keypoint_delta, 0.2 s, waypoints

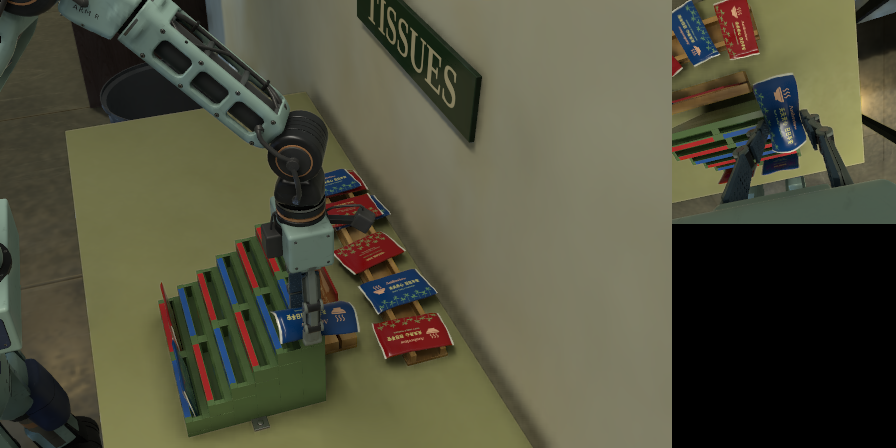R -49 785 805, 0 100 0, 31 0 -95, 57. Base. Camera 971, 0 61 79, 100 1 0

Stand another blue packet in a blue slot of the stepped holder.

R499507501501499496499499505 B500500500
